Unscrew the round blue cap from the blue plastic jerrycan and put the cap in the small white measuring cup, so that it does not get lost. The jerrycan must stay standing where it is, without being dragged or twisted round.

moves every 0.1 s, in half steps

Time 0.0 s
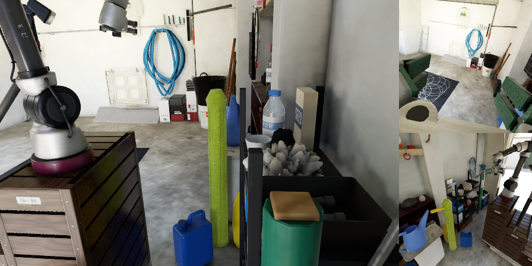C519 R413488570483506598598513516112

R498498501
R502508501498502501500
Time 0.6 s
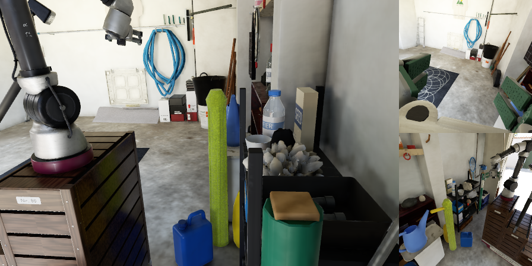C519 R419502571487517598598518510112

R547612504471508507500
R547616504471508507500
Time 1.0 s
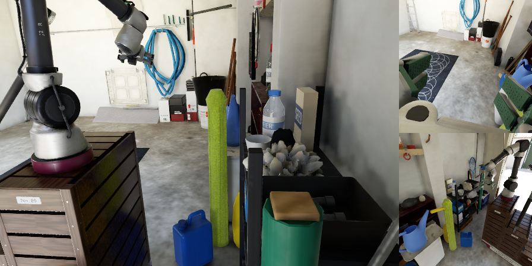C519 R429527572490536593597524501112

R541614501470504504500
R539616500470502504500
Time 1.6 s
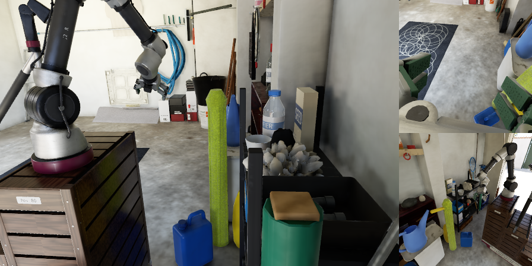C519 R442565572488562578596527493112

R533618494473498501495
R531618492475498502500
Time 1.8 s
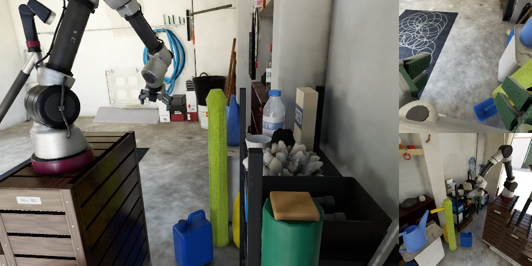C519 R445574572488567573596527491112

R532616490477498500492
R532616488477498500500
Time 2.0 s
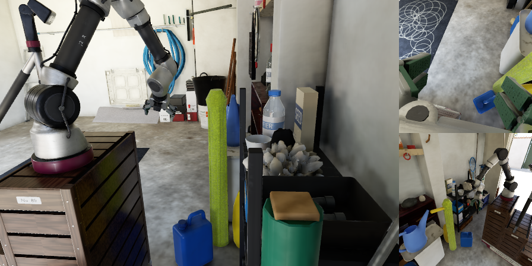C519 R450590571486574566596527490107

R533616486478496498489
R531616485480496499500
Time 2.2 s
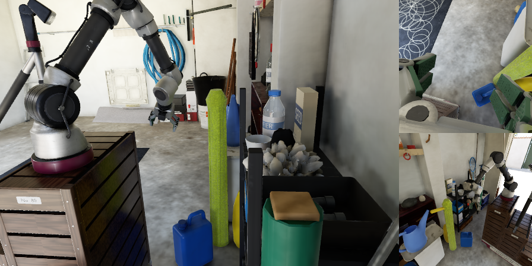C519 R453603569485579559596526490101

R531616485480496497496
R529618485480494497500
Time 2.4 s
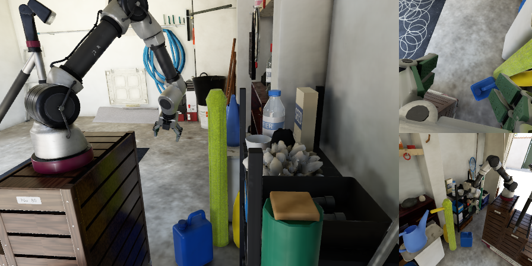C519 R457616568484583553596525490097

R527618484481490495497
R523618485483488493500
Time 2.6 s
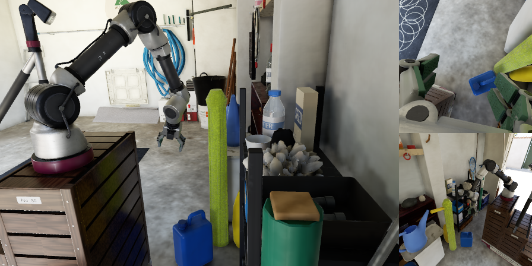C519 R460629567483587547597523493093

R520618489484486492497
R515618490484482492500
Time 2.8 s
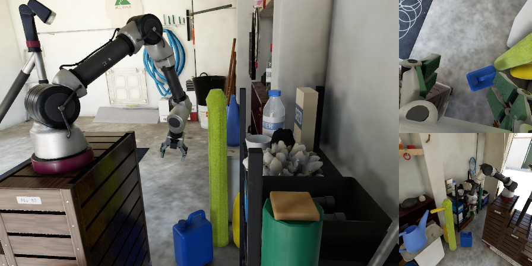C519 R462642566482590541598521497090

R509618490484478490494
R504620491485472486500
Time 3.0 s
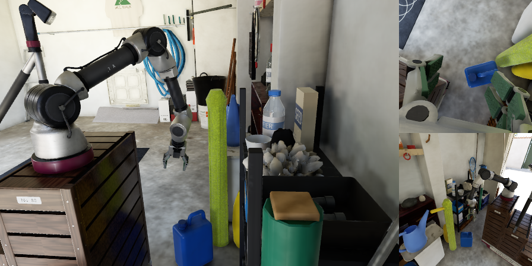C519 R463655565482592534598518505084

R502620492486464484494
R502620492486454482500
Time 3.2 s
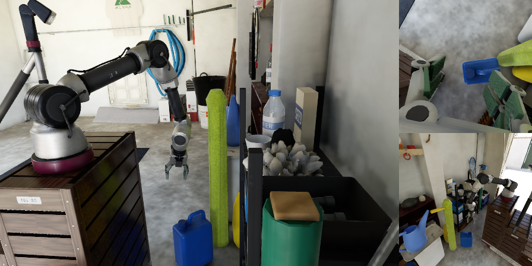C519 R463669564482595527597513518078

R500620492485444479495
R500618494485436477500
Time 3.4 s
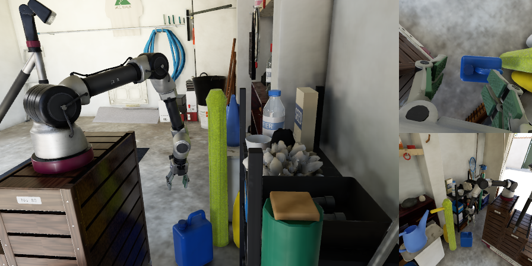C519 R463682563484597518592508539072

R499616496488430476495
R499612496490426477500
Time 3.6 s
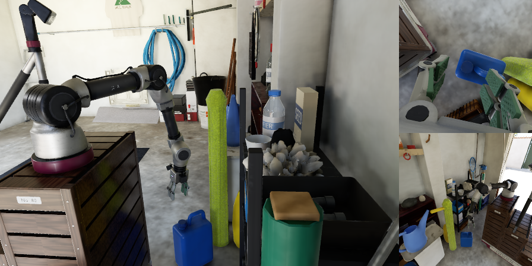C519 R464695562488599510579504561067

R501608496492424477497
R501600496493428480500
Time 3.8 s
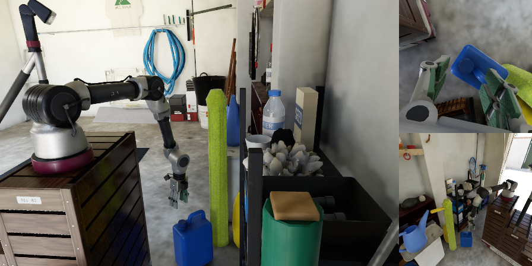C519 R464706562493600504560501580064

R499588498494436484500
R498566499497450489500
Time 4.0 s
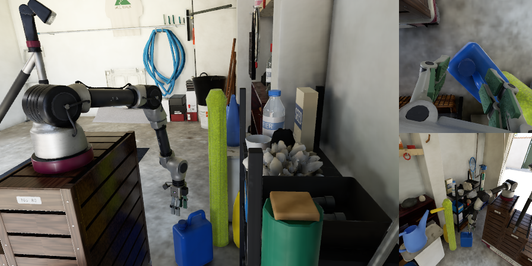C519 R464716562497600500541501591064

R500540500500466492500
R500518500502482494500
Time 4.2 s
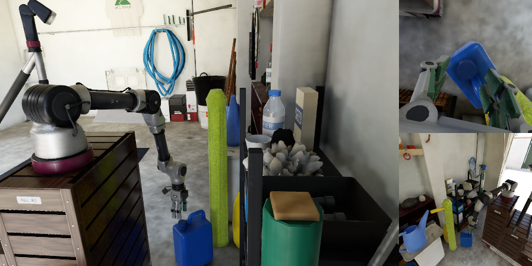C519 R464720562499600500531501595064

R499504502501494496500
hold
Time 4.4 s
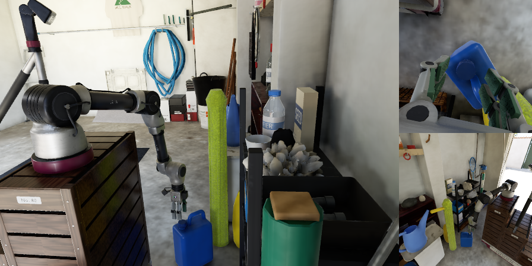C519 R464720562500600500530500595064

hold
hold
hold
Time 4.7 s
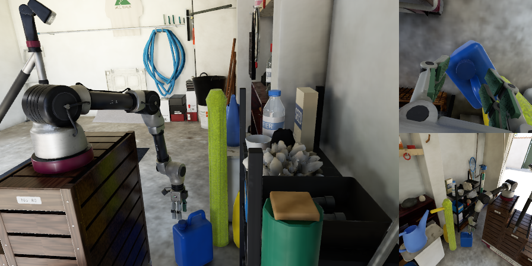C519 R464720562500600500530500595064

hold
R501494498
R501492498
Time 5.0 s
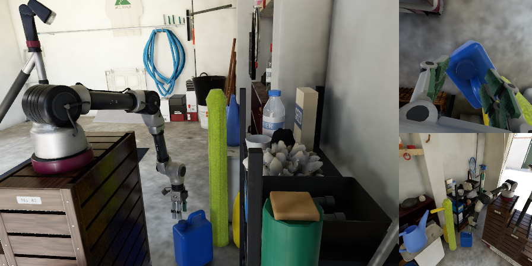C519 R464720562500600500530500595064

hold
hold
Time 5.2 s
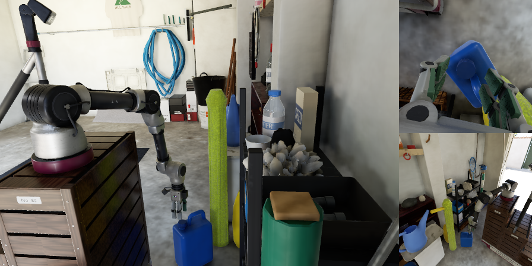C519 R464719562500600500530500595064

R498500499500500500492
R498512501
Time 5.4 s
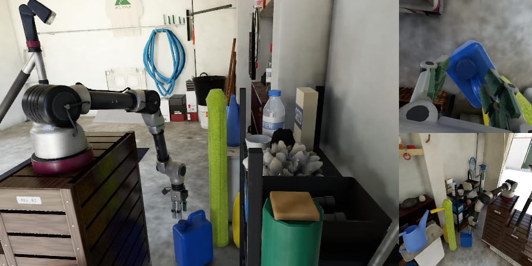C519 R464720562500600500530500595064

R497528503
R499540504
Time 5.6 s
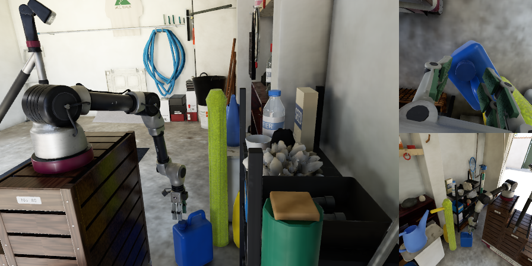C519 R464723562500600500530500595056

R497546503
R499546504
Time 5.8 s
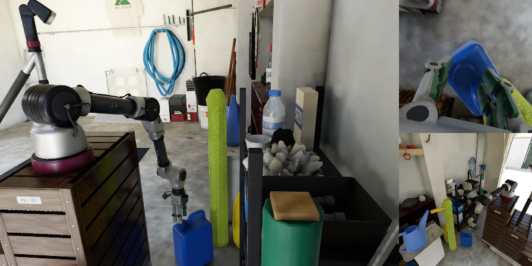C519 R464728563500600500530500595056

R499540504
R499526502
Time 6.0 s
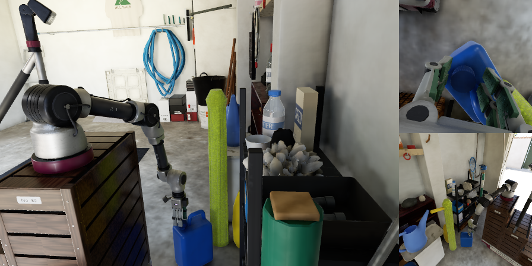C519 R464733563500600500530501595056

R498514499501500498478
R498506499
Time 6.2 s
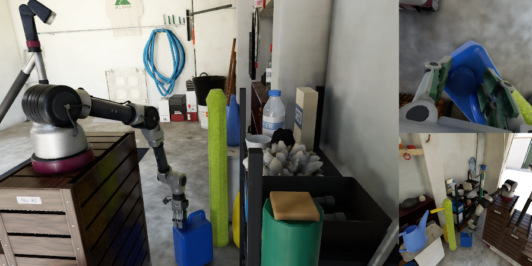C519 R464734563500600500530500595056

hold
R500496500
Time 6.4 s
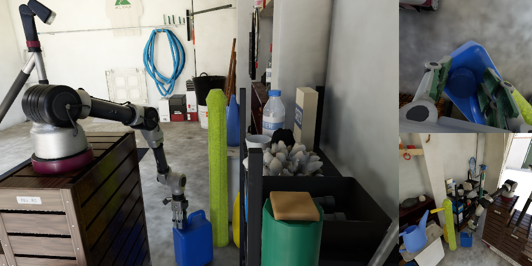C519 R463735563500600500530500595056

hold
hold
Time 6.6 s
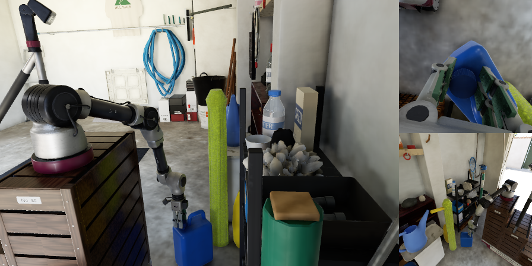C519 R463735563500600499530501595043

R500496500502496501500
R499496498502470501500
